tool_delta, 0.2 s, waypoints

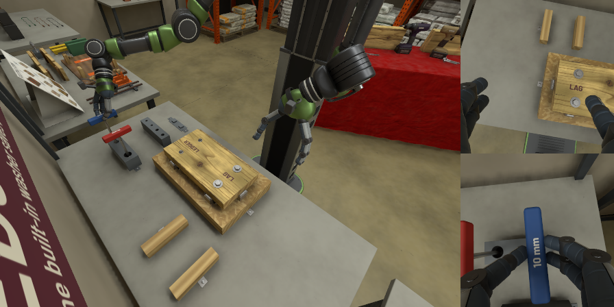R -512 518 689, -32 89 -32, -71 0 71, 17, tips 0 -19 145, 12 16 147, -12 16 147. L 137 392 395, -30 89 -36, -77 0 64, 120, tips 0 70 145, 12 -68 147, -12 -68 147. Base. Camera 1525, 1 73 68, 100 -2 0

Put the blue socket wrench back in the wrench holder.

R491499517500500500485t500509497i500492497m500492497 L500500500500500500500t500500500i500500500m500500500 B500500500
